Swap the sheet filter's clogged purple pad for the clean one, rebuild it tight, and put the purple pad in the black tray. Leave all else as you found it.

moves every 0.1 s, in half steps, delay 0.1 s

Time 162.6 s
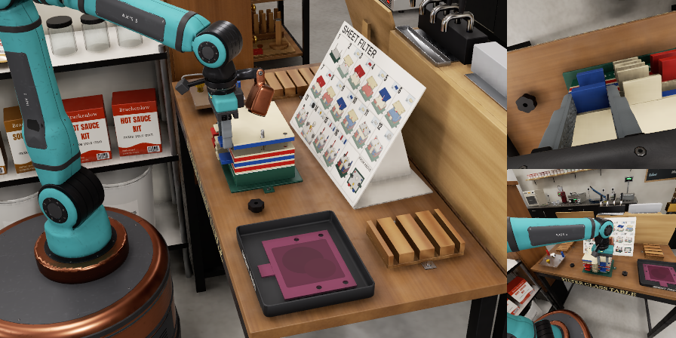C531 R475698602500600500477500597035

R498514501
R498508501499500498510
R498500501499500498507
R498498501
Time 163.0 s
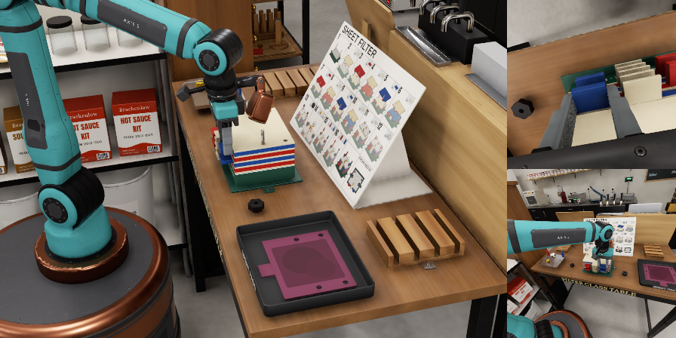C531 R475702602500600500478500598040

R497498500500500500500
hold
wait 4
R498474501
R497450505
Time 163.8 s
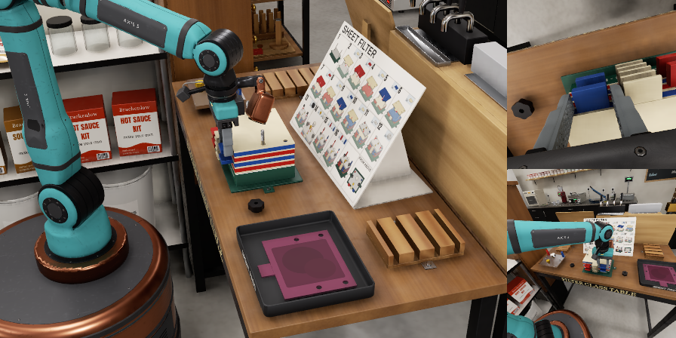C531 R475702602500600499478501598042

R494424524
R490414546
R483430581
R479456609
